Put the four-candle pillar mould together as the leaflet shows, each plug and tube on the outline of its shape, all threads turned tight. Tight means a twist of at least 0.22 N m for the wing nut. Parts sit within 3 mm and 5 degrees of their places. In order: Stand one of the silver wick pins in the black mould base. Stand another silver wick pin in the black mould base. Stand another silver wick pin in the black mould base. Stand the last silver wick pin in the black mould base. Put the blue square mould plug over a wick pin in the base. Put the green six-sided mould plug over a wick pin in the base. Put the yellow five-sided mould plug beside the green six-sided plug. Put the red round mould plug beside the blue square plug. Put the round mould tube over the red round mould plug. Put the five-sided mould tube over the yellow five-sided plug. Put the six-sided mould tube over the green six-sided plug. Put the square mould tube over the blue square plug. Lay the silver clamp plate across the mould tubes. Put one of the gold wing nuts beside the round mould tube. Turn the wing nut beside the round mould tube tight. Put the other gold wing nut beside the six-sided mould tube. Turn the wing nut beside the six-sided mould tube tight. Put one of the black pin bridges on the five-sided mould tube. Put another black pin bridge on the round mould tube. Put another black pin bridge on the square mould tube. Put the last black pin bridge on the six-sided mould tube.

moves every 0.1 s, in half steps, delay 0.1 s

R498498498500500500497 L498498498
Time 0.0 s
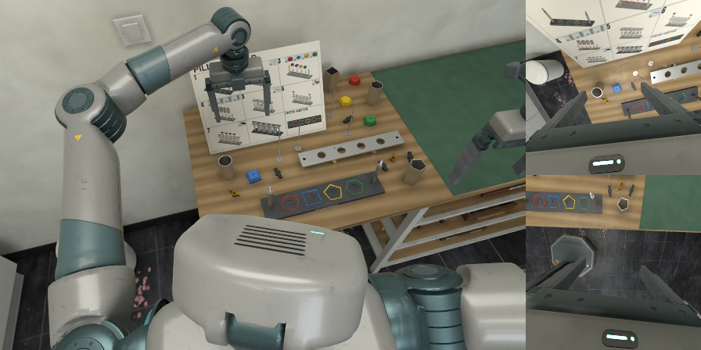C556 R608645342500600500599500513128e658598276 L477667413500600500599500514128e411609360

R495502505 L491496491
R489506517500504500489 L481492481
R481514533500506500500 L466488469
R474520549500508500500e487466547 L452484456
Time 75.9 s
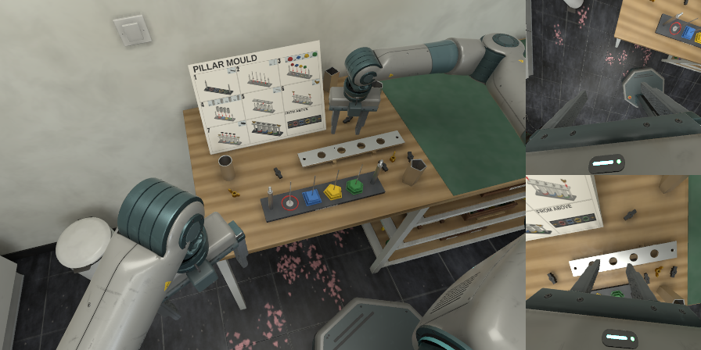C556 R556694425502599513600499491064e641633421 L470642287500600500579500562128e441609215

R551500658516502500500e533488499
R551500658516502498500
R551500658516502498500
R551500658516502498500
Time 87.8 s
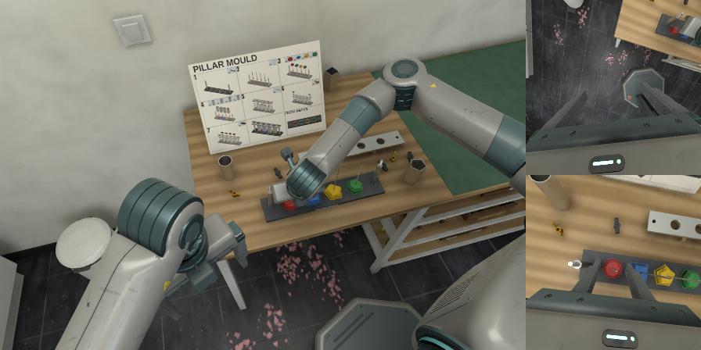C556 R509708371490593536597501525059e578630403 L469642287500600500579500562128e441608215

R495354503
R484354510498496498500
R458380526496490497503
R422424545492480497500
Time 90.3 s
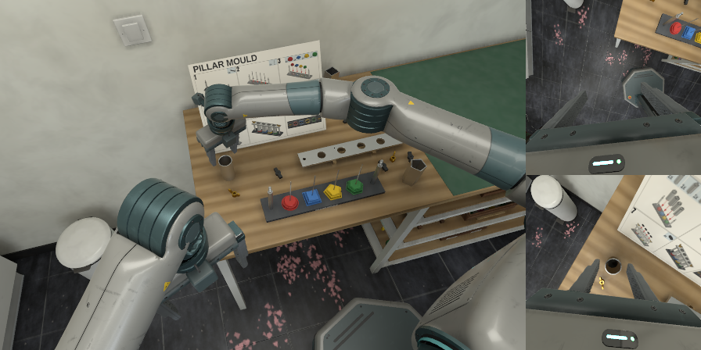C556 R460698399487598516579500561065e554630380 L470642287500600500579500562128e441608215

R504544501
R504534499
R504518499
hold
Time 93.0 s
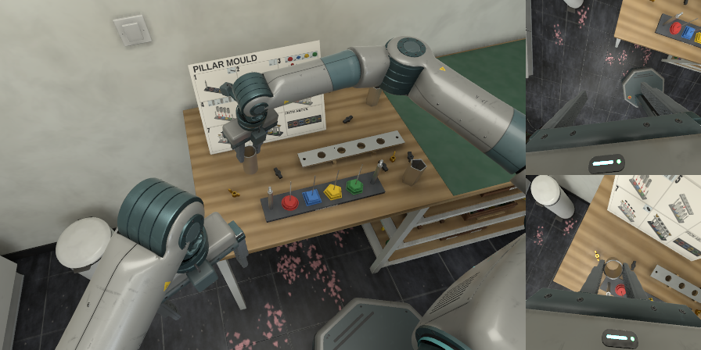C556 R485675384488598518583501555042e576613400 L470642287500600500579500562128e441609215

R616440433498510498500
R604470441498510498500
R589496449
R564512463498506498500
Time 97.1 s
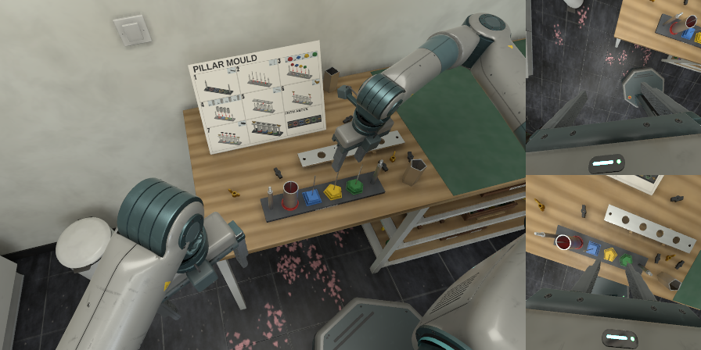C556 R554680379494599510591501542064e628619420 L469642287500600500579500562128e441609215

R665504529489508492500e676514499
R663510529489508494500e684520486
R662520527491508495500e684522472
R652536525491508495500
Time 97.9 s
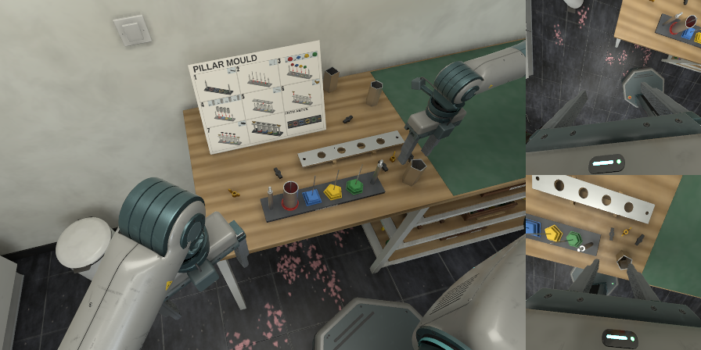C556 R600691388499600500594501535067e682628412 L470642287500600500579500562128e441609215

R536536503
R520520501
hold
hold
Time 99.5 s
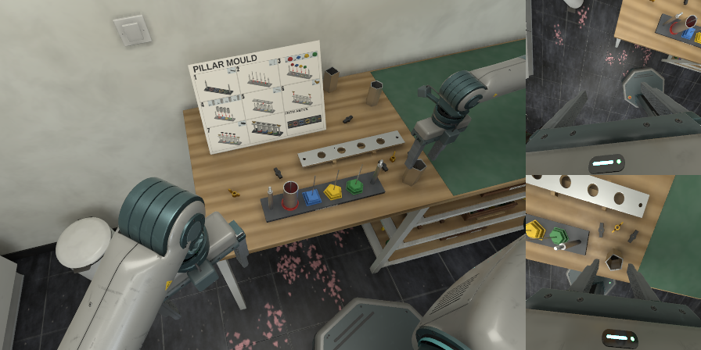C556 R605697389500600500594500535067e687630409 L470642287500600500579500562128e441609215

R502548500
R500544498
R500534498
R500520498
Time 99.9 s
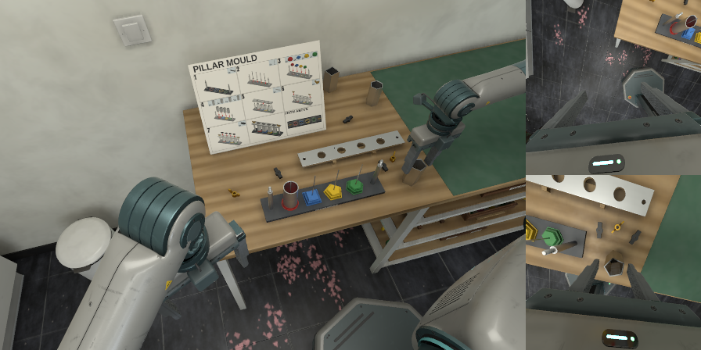C556 R605705389500600499594500535067e687634409 L470642287500600500579500562128e441609215

hold
R502502498
hold
R502498498500500500460
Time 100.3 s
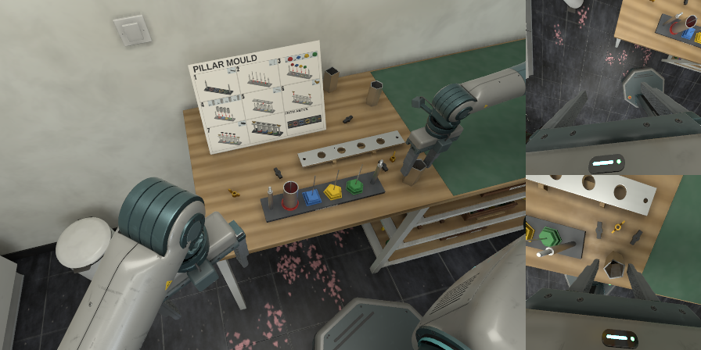C556 R605706389500600499594500535067e687635409 L470642287500600500579500562128e441609215

R500498498500500500460
R500498498500500500460
R500498498500500500490
R502498498500500500490
R502498498500500500490
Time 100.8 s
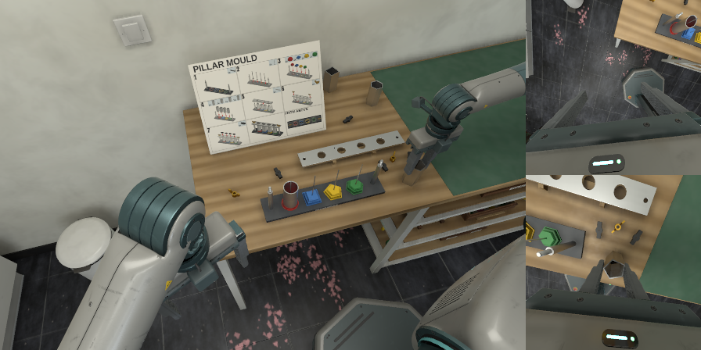C556 R605706389500600499594500535044e687635409 L470642287500600500579500562128e441609215

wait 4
R498484498
R494464497500502500500
R483432495500504500500
R469402493500506500500
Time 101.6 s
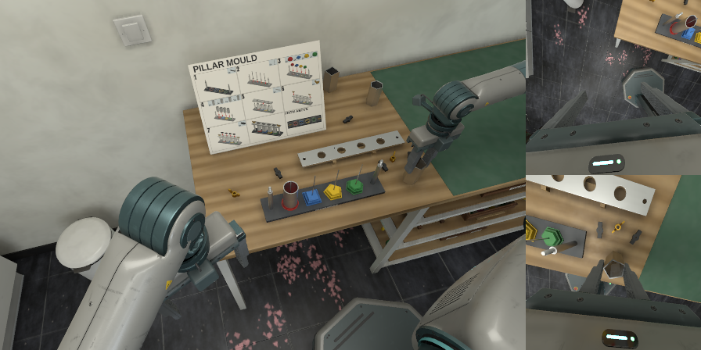C556 R604701389500600499594500534044e686633410 L470642287500600500579500562128e441609215

R451380490500510500500e435444528
R435370488500514500500e416430534
R423368486500516500500
R414372483500516500500
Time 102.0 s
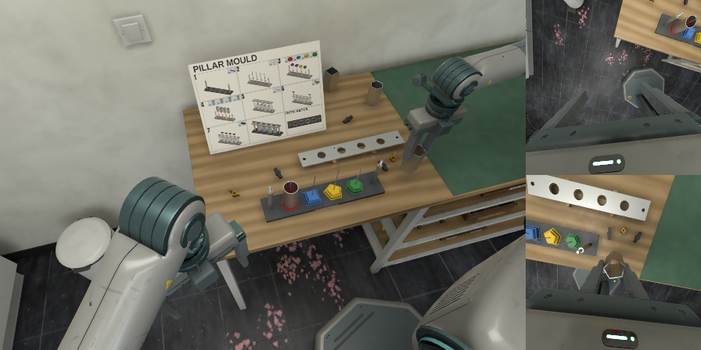C556 R594681387500600499596500527044e674623415 L470642287500600500579500562128e441609215

R396392478500520500500
R378418475500524500500
R363450473500528500500e341452518
R355472472500528500500
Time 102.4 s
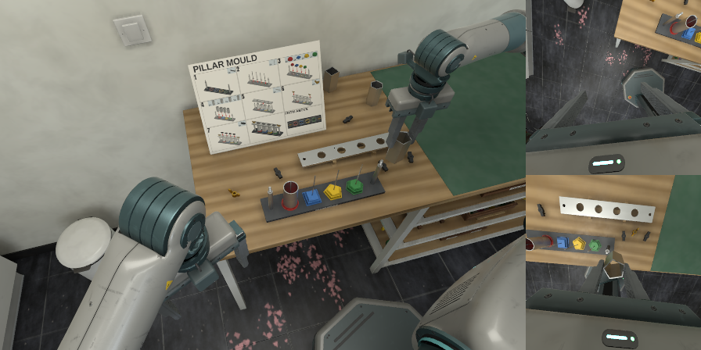C556 R578667384501600499599500517044e657615418 L470642287500600500579500562128e441609215

R355490472500528502500
R363500473500528502500
R382510478502524502500
R408520482502518502500
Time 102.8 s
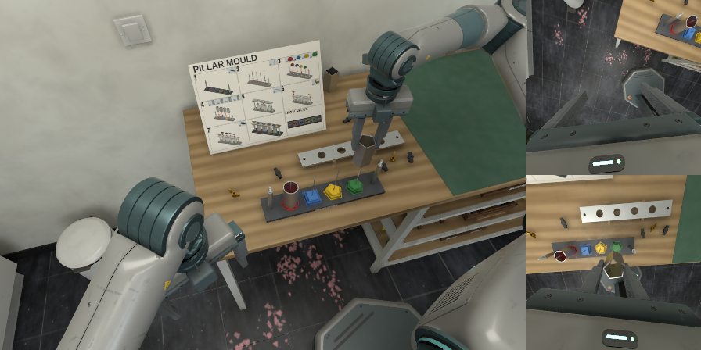C556 R554665380501600498600499501044e631610419 L469642287500600500579500562128e441609215

R437524488502512502500
R463522492500508502500
R482514497
R494506499500502502500
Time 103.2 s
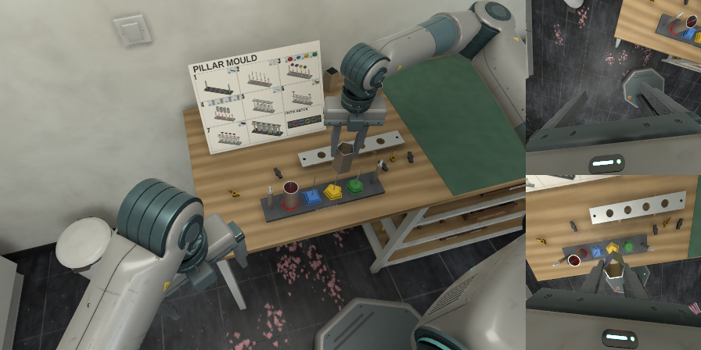C556 R544669377501600499600499493044e618611418 L469642287500600500579500562128e441609215

hold
hold
hold
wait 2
R506498499
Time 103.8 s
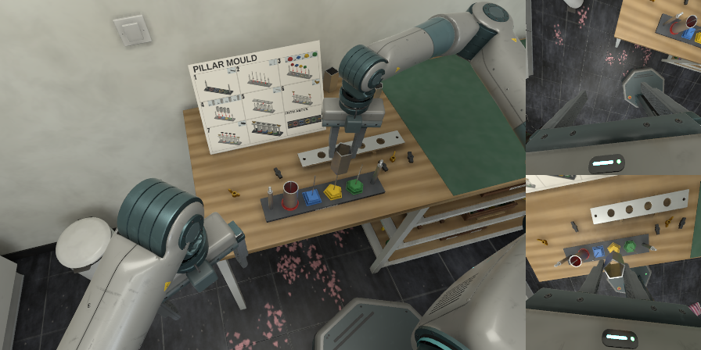C556 R543669377500600499600500493044e617612417 L469642287500600500579500562128e442609215

hold
hold
hold
hold
R502514502
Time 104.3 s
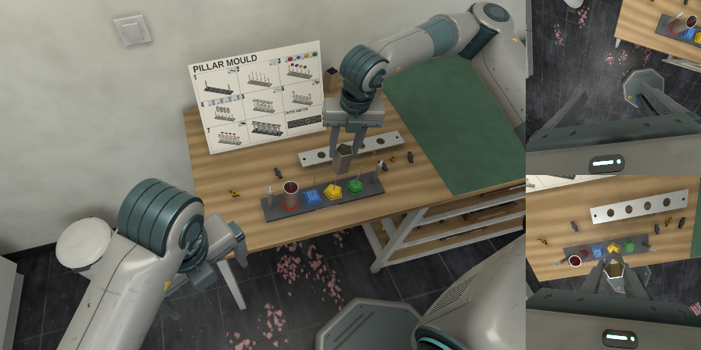C556 R543669377500600499600500493044e618612418 L469642287500600500579500562128e441609215

R502534502e500514502
R502566502
R502590500502500502500
R502606500
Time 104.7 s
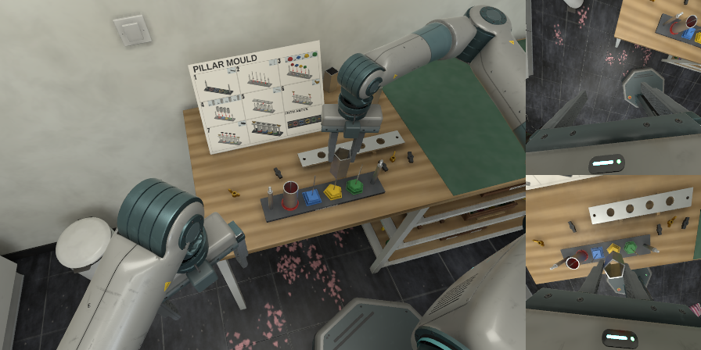C556 R543678378500600499600500493044e618616418 L469642287500600500579500562128e441609215

R504608501
R504596499
R504580499
R502558498
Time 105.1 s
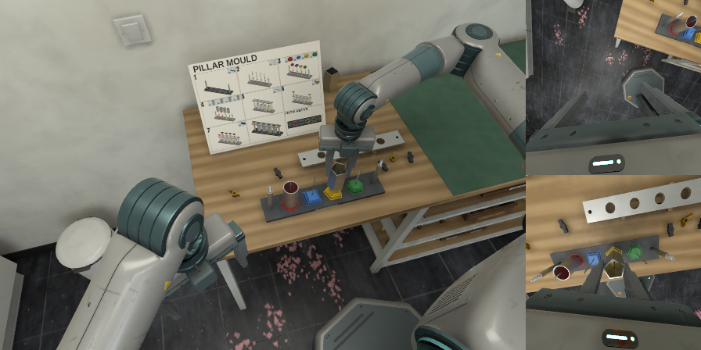C556 R543695378499600499600501493044e618627419 L469642287500600500579500562128e441609215

R502538498
R502520498
hold
hold
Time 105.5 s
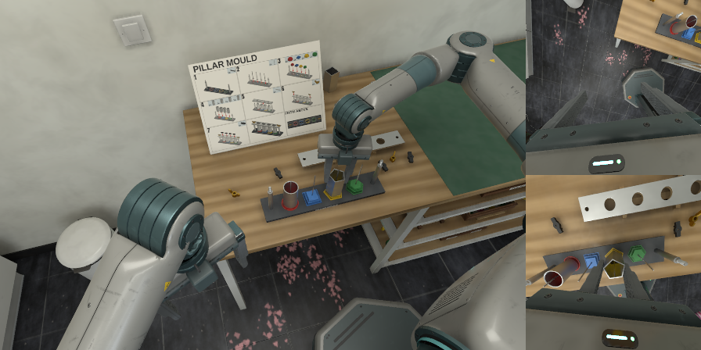C556 R543700378499600499600501493044e618630419 L469642287500600500579500562128e442609215

hold
hold
R504500501500500500515
hold
hold
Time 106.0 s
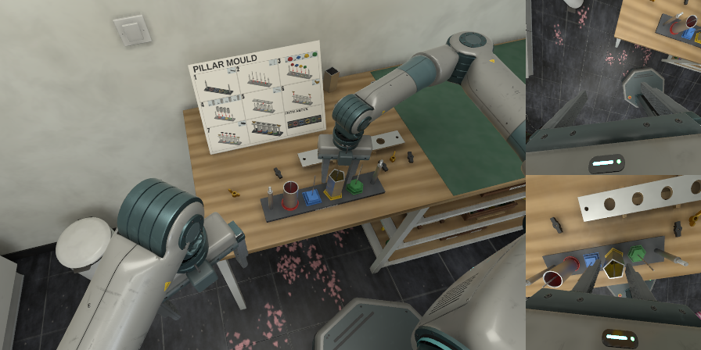C556 R543700378499600499600500493059e618630419 L469642287500600500579500562128e441609215

hold
R502494500
R502482500
R502464500
R504430503
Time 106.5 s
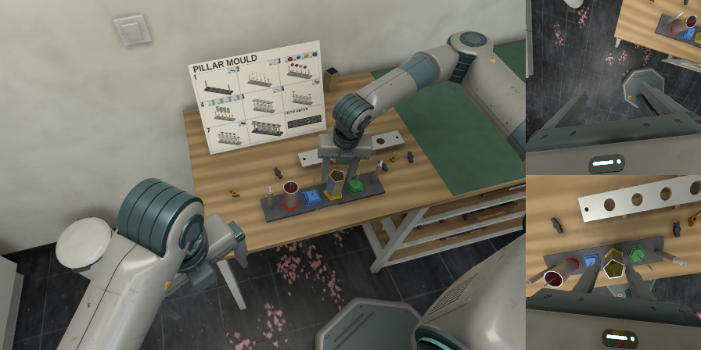C556 R543698378499600499600500493059e618629419 L469642287500600500579500562128e441609215

R508402511e512438500
R526400544500502500500
R544418582
R560454612500504500500
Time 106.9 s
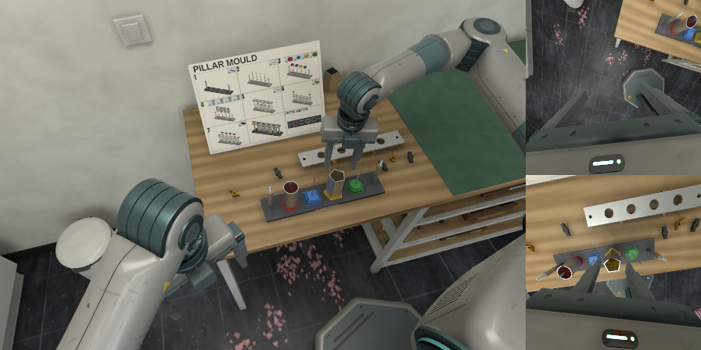C556 R545685382499600500600501493059e620621419 L469642287500600500579500562128e441609215

R571486630500504500500
R574506637500506500500
R574514639500506500503
R574518639e587516497
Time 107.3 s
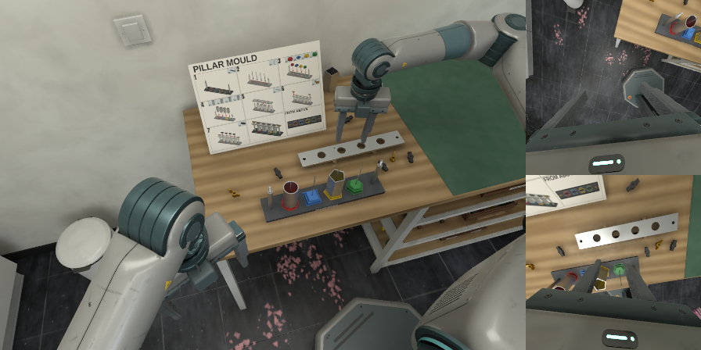C556 R555682403499600499599501490059e637621421 L470642287500600500579500562128e441609215

R574520639502504498500e574510495
R574520639502504498500
R574520639502504498500
R574520641502504500500
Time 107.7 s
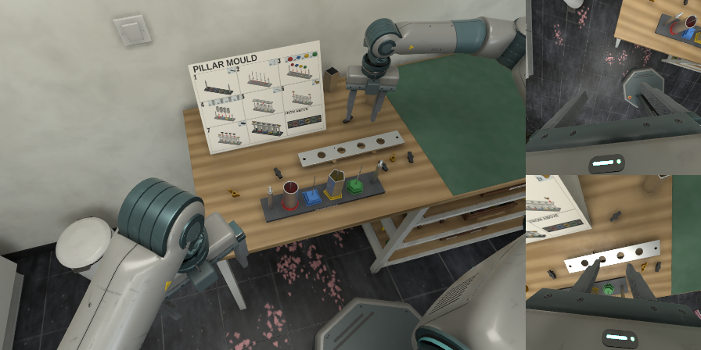C556 R568686429500600499599500487062e653624420 L470642287500600500579500562128e442609215

R574520641502506500500
R574518639
R574518639502506498500
R570518634
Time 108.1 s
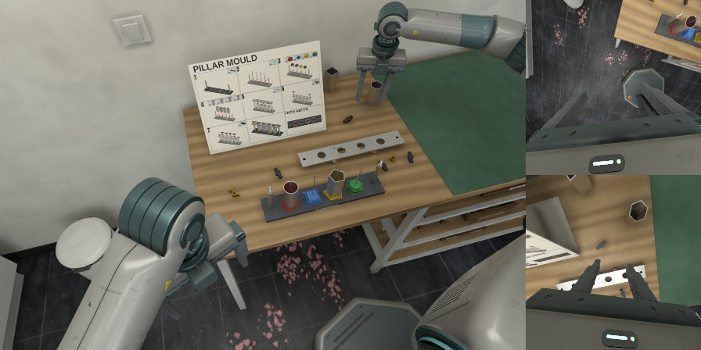C556 R578689450499600498599500485062e658626419 L470642287500600500579500562128e441609215

R566520625504504499500
R556522608504504501500
R547524588e481504503
R533520562
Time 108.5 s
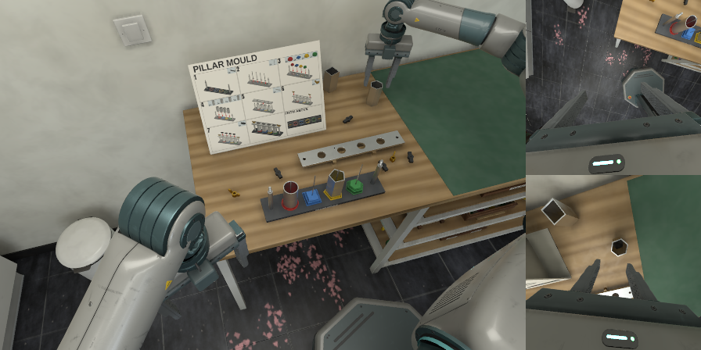C556 R589693470500600499598500483062e657628419 L470642287500600500579500562128e442609215

R520516540
R509508520
hold
hold
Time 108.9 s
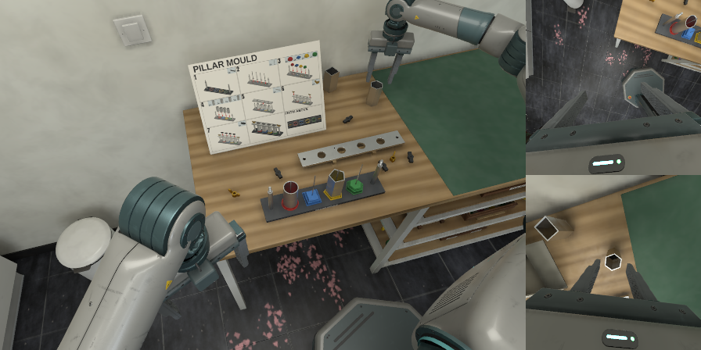C556 R592696477499600500598501482062e656628420 L470642287500600500579500562128e441609215

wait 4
R498496498
hold
hold
hold
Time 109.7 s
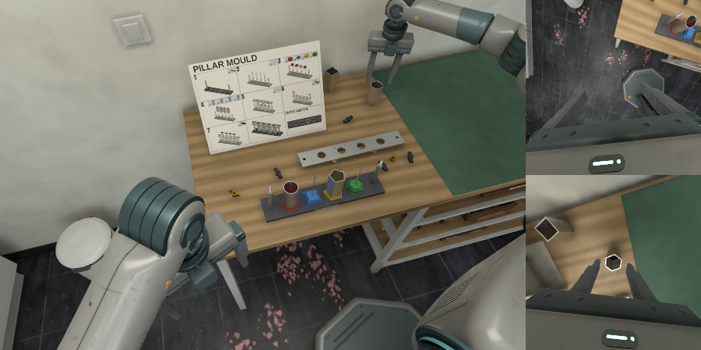C556 R592695477500600500598500482062e656628420 L470642287500600500579500562128e441609215

hold
R500510498
R502524498500500498500
R502540498
R502548498
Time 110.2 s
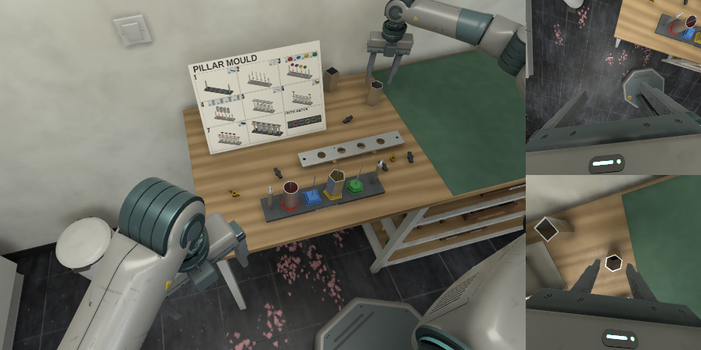C556 R592697477500600500598500482062e655629420 L470642287500600500579500562128e441609215

R500546498
R500534498
R500520498
hold
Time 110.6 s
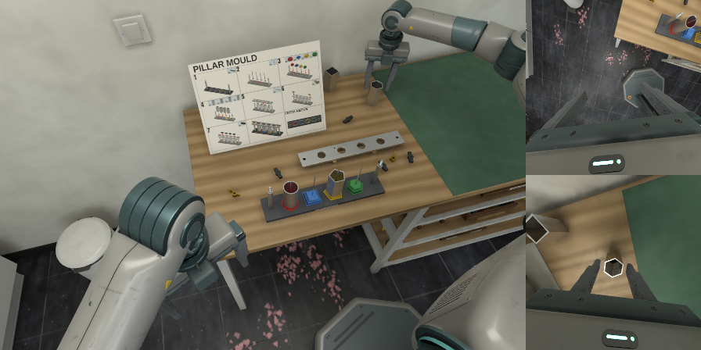C556 R592705477501600500598499482062e655632420 L470642287500600500579500562128e441609215

hold
hold
R502498498500500500460
R502498498500500500460
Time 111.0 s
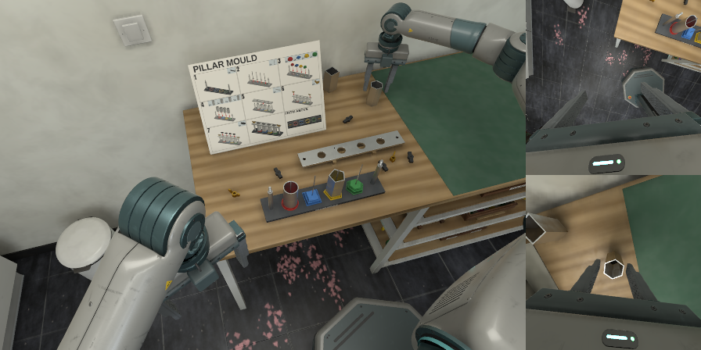C556 R592706477500600500598500482060e655633420 L470642287500600500579500562128e441609215

R502498498500500500460
R500498498500500500490
R500498498500500500490
R500498498500500500490
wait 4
R499480492
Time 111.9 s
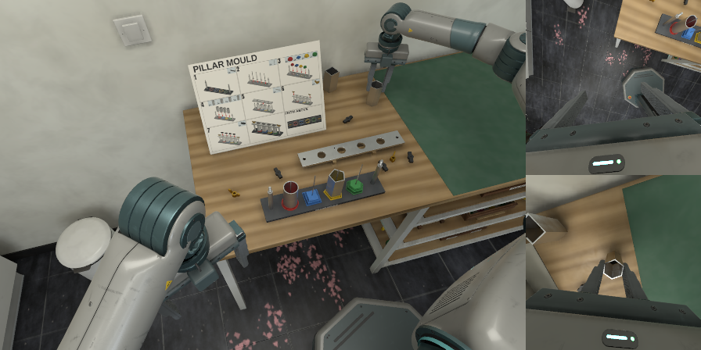C556 R592706477501600500598499482040e654633420 L470642287500600500579500562128e441609215

R496462483
R487436453500502500500
R476422419500504500500
R463420385
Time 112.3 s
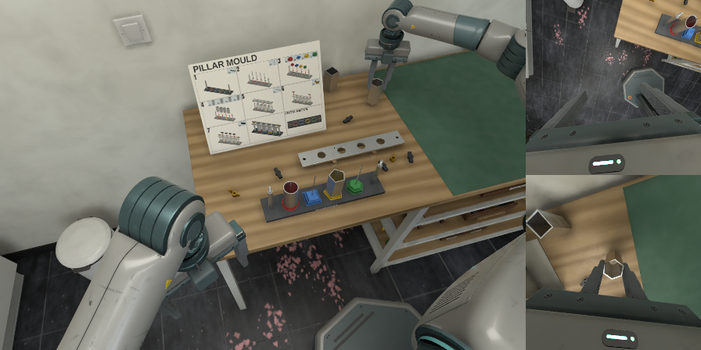C556 R590698471501600500598500481040e658629419 L470642287500600500579500562128e441609215

R456426362498504500500
R452434351498504500500
R451438345498504500500
R449440344498504500500e492474501
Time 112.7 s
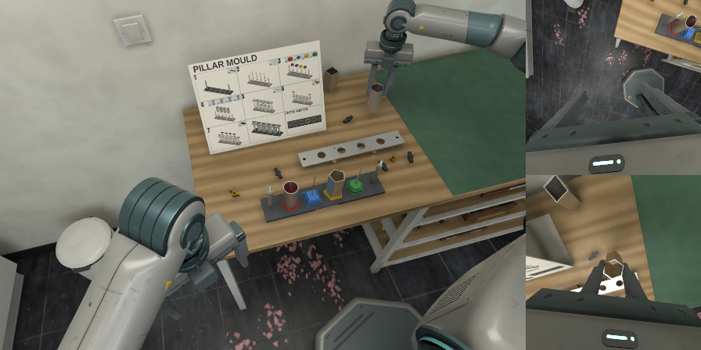C556 R582687449501600501598500479040e662625418 L470642287500600500579500562128e441609215

R449440342498506502500e484468502
R451440343
R451440343498504500500
R449440342498504500500
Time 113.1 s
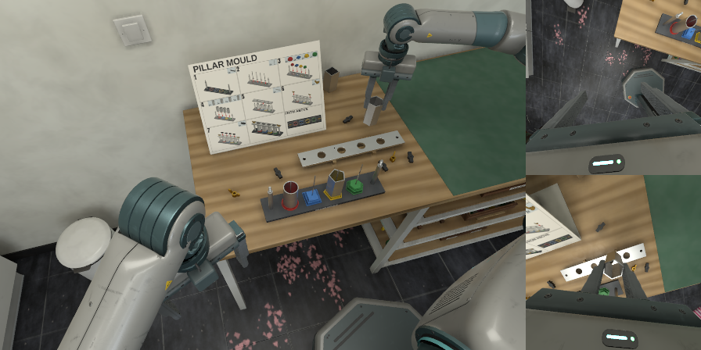C556 R574677423500600501597500476040e658619419 L470642287500600500579500562128e441609215

R449442342498506500500
R451444345e422456504
R452452351496504499500e413452501
R458472366498504500500
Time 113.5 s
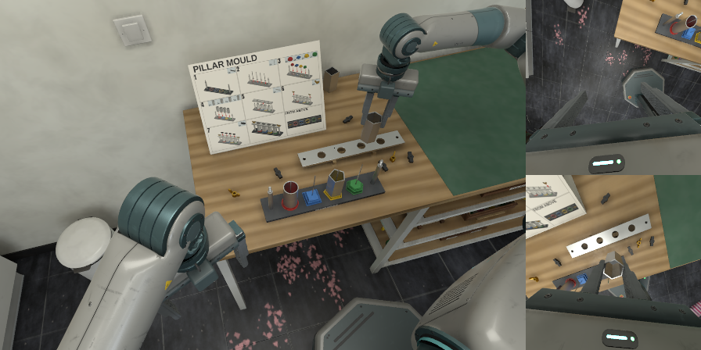C556 R567669401500600501597500474040e650615419 L470642287500600500579500562128e441609215

R465494387
R476510419
R486516447
R494512473
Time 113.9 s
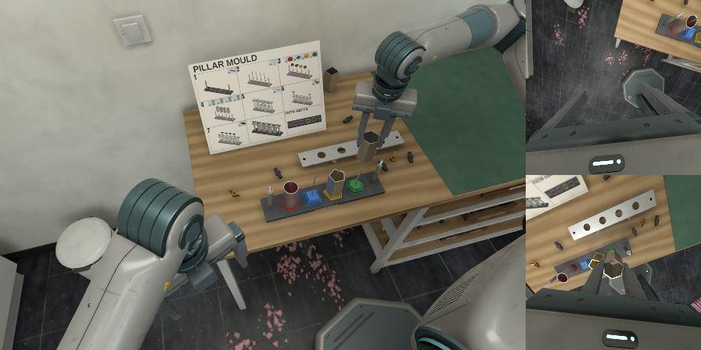C556 R561668383501600501596500472040e637610419 L469642287500600500579500562128e441609215

R500506488
hold
hold
hold
hold
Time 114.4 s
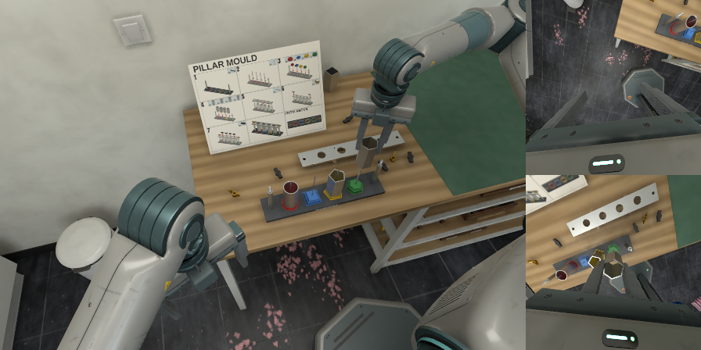C556 R560669382501600500596500473040e636610419 L470642287500600500579500562128e442609215

hold
hold
R504500501
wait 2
R504514501500502502500
R504534501
R504566501
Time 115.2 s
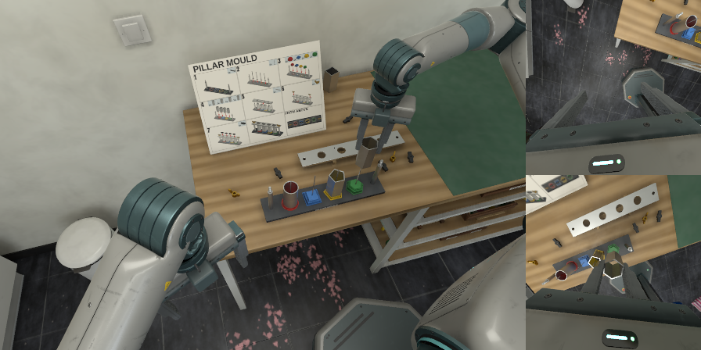C556 R561670382500600500596500472040e636611419 L470642287500600500579500562128e441609215

R502592498
R502608498
R502610498e499564506
R502598498e499558504
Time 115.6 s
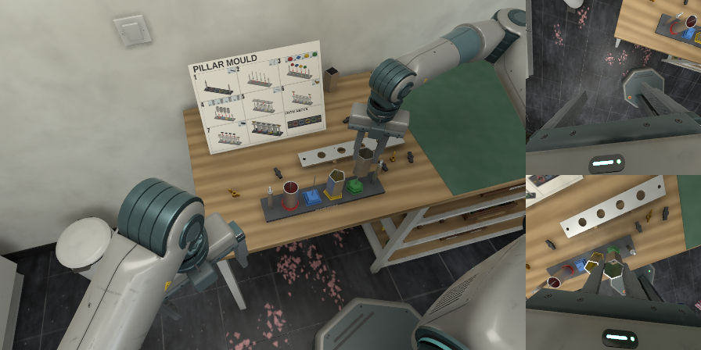C556 R560686382500600500596500472040e636622421 L470642287500600500579500562128e441609215

R504580499e500548502
R504558499e500538502
R502538498e500524502
R502520498
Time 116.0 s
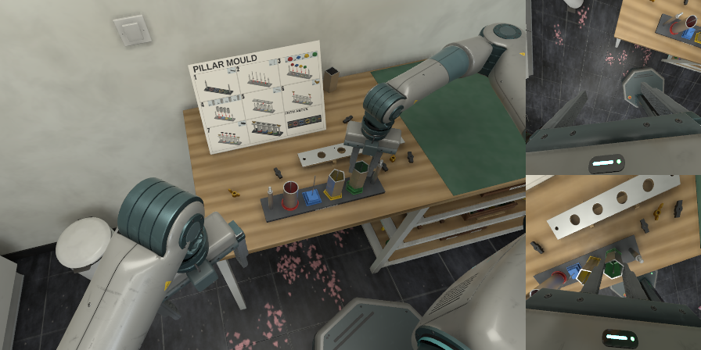C556 R561698382500600500596500472040e636628421 L470642287500600500579500562128e441609215

hold
hold
R502502498500500500515
hold
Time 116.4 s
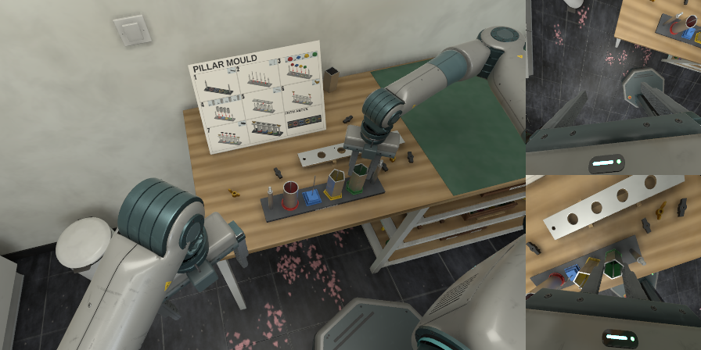C556 R561700382500600500596500472040e636629421 L470642287500600500579500562128e441609215

hold
hold
R502494498
R502482498
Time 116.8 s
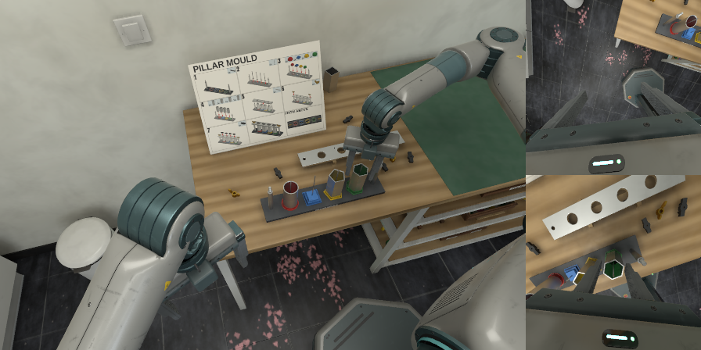C556 R561701382500600500596500472055e636629421 L470642287500600500579500562128e441609215

R502462500
R501426504500502500500
R502398514498508502500
R501396549495528503500
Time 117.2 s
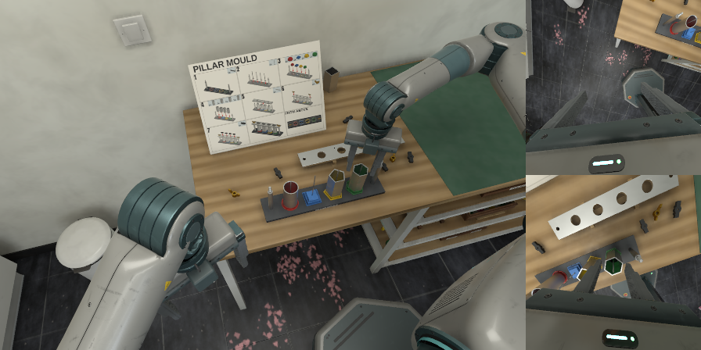C556 R561691383500600500596500470055e637624421 L470642287500600500579500562128e441609215

R499412585491550503500e547460497
R496442619489568504500e555474496
R495466637489578506500e553490496
R494482647490582511500
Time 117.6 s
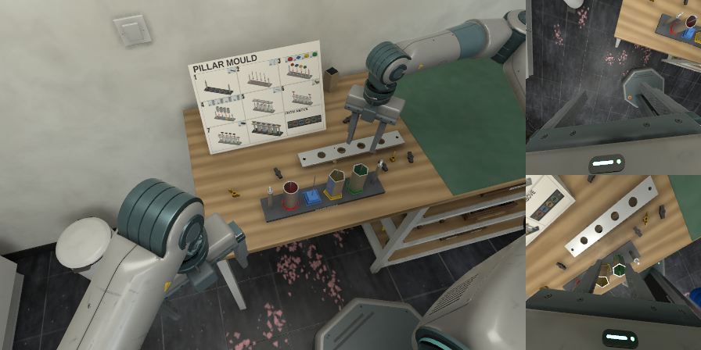C556 R559680399497600495581500441055e645619420 L470642287500600500579500562128e441609215

R493486649492584511503
R493488651494586513500
R493490651494586513500
R493490653496586514500
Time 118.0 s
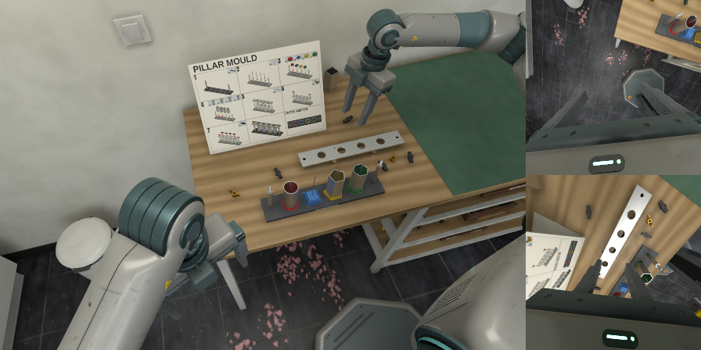C556 R558678421488599493549500413055e650620420 L470642287500600500579500562128e441610215

R492490655498586514500
R492490657502586514500
R492490657504586515500e486500502
R492492657506586515500e473498504
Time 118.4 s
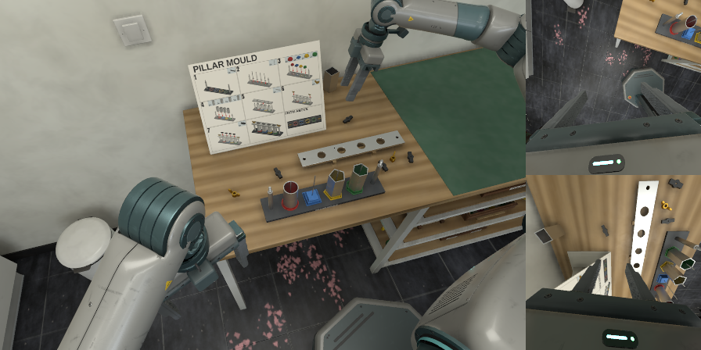C556 R556676447479598499502499400058e651621420 L470642287500600500579500562128e442610215

R492498657506586515500e463498504
R494518657508584513500
R494540655508582513503
R496562645510578512500
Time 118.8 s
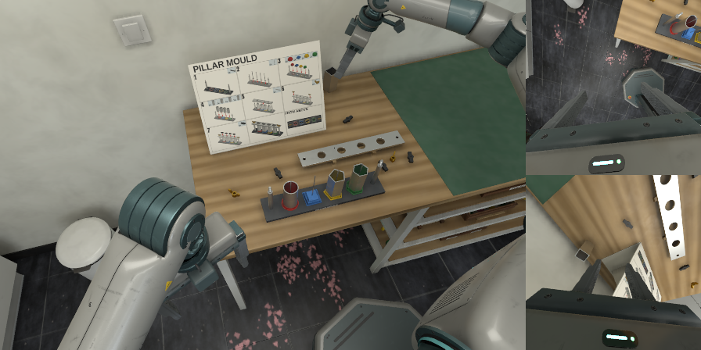C556 R555677472474596512456499410061e646621420 L470642287500600500579500562128e441609215

R498574631511572510500
R500572607511560506500
R499566585509546505500
R499550559508532503500
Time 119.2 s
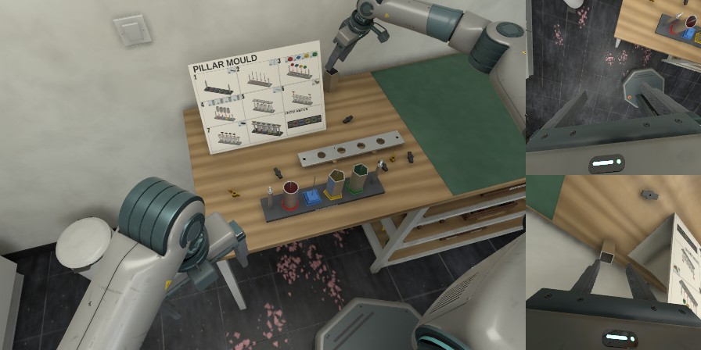C556 R554690495477594526423499436061e634627421 L470642287500600500579500562128e441609215

R500536536506520501500
R500520516506512501500
R501510506
R502502500502502500500
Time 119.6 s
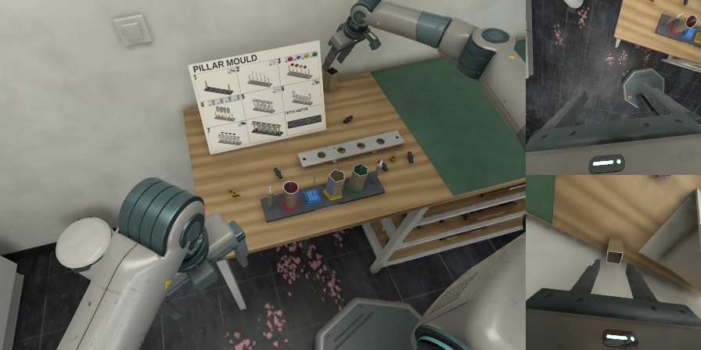C556 R554694500479593531417500444061e631630421 L470642287500600500579500562128e442609215

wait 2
R500498498
hold
R500504498
R498516498
